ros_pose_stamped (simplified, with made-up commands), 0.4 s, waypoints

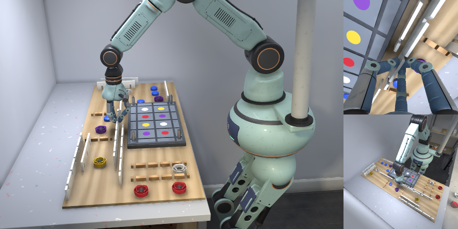R 532 -16 61, 0 5 -100, 100 -3 0, 0, tips 0 -10 145, 5 5 144, -4 5 145. Base. Camera 448 1194 685, -9 -89 -45, -99 11 0
pose: {position: {x: 0.5321, y: -0.0157, z: 0.0613}, orientation: {x: -0.717, y: -0.697, z: -0.016, w: 0.017}}
gripper: {position: 0.0000}
thumb: {thumb_x: 0.0000, thumb_y: -0.0101, thumb_z: 0.1453}
index: {index_x: 0.0052, index_y: 0.0049, index_z: 0.1440}
middle: {middle_x: -0.0037, middle_y: 0.0047, middle_z: 0.1455}
base: {forward: 0.0000, left: 0.0000, turn_left: 0.000}

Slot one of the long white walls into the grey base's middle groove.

pose: {position: {x: 0.5320, y: -0.0165, z: 0.0733}, orientation: {x: -0.719, y: -0.694, z: -0.022, w: 0.022}}
gripper: {position: 0.0575}
thumb: {thumb_x: 0.0000, thumb_y: 0.0286, thumb_z: 0.1115}
index: {index_x: -0.0352, index_y: -0.0205, index_z: 0.0913}
middle: {middle_x: 0.0358, middle_y: -0.0207, middle_z: 0.0889}
base: {forward: -0.0001, left: 0.0000, turn_left: 0.000}
